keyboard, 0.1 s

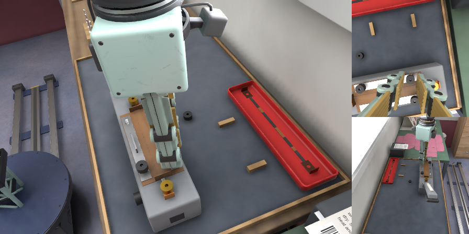R -48 356 274, 1 100 0, 2 0 -100, 28. Camera 1245, -8 72 69, 99 11 0

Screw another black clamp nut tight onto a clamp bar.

> a1 q9
